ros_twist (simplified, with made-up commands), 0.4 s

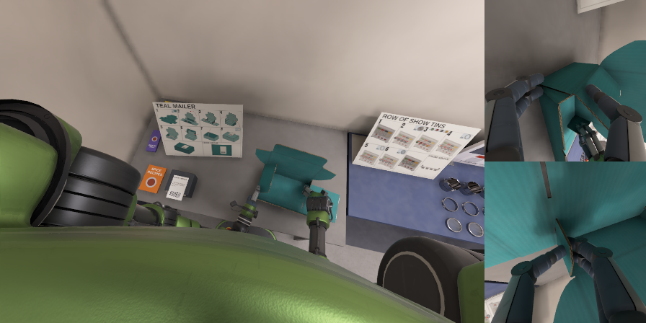R 401 -243 52, 55 24 -80, 5 95 32, 0, tips 0 -6 142, 12 6 147, -12 8 146. L 317 11 70, 83 -9 -55, 52 -21 83, 64, tips 0 40 145, 12 -40 147, -12 -42 146. Base. Camera 83 17 1002, 38 9 -92, 24 -97 0

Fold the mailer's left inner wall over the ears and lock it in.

right_twist: {linear: {x: 0.000, y: 0.002, z: -0.001}, angular: {x: -0.01, y: 0.00, z: 0.00}}
right_gripper: {position: 0.000}
right_thumb: {thumb_x: 0.000, thumb_y: 0.000, thumb_z: 0.000}
right_index: {index_x: 0.000, index_y: 0.000, index_z: 0.000}
right_middle: {middle_x: 0.000, middle_y: 0.000, middle_z: 0.000}
left_twist: {linear: {x: 0.004, y: -0.026, z: -0.002}, angular: {x: 0.31, y: 0.17, z: -0.69}}
left_gripper: {position: 0.069}
left_thumb: {thumb_x: 0.000, thumb_y: 0.003, thumb_z: 0.001}
left_index: {index_x: 0.000, index_y: 0.004, index_z: 0.000}
left_middle: {middle_x: 0.000, middle_y: -0.002, middle_z: 0.000}
cmd_vel: {linear: {x: 0.000, y: 0.000}, angular: {z: 0.000}}
